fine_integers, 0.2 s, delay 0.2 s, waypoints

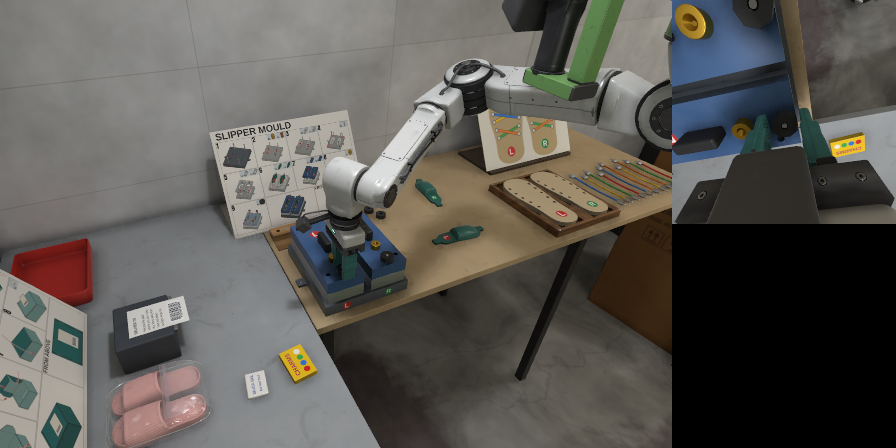R 596 463 84, 0 0 -100, -100 -2 0, 38. Base. Camera -56 762 717, 75 -32 -58, -39 -92 1
59601,46294,8403,22391,-22033,10,3770,0,0,0

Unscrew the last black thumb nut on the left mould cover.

59617,46305,8466,11670,-29160,7,3770,5,5,0
